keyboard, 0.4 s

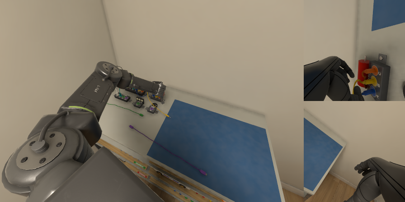R 510 312 -97, 0 100 0, 59 -1 81, 81, tips 13 -10 103, 18 89 104, 3 90 105, -11 90 102, -24 88 86. L 39 553 630, -44 77 47, -73 1 -68, 12, tips 14 -22 90, 14 -57 92, 6 -37 62, -9 -34 55, -18 -33 49. Base. Head 37 46. Camera 622, 0 72 70, 100 0 0

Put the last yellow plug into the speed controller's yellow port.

L> d3 r9 s2 x1 little 1 0 1
